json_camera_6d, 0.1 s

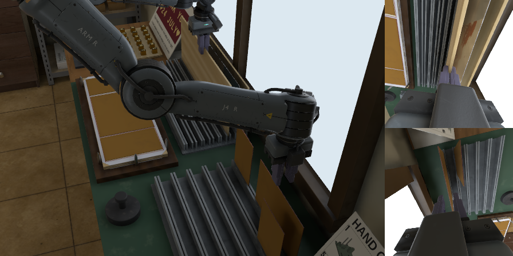R 215 116 1079, 0 77 64, -96 19 -23, 24. L 38 -277 1596, 0 77 63, 95 -20 24, 6. Base. Camera 1021, 0 -77 -64
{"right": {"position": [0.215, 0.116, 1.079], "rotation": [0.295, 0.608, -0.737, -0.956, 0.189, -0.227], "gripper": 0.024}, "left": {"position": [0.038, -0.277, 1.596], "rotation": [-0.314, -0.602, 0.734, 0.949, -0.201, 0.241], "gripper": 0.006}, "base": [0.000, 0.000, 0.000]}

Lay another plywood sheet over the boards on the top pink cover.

{"right": {"position": [0.216, 0.116, 1.079], "rotation": [0.295, 0.609, -0.737, -0.956, 0.189, -0.226], "gripper": 0.024}, "left": {"position": [0.038, -0.293, 1.583], "rotation": [-0.314, -0.603, 0.733, 0.949, -0.201, 0.241], "gripper": 0.000}, "base": [0.000, 0.000, 0.000]}
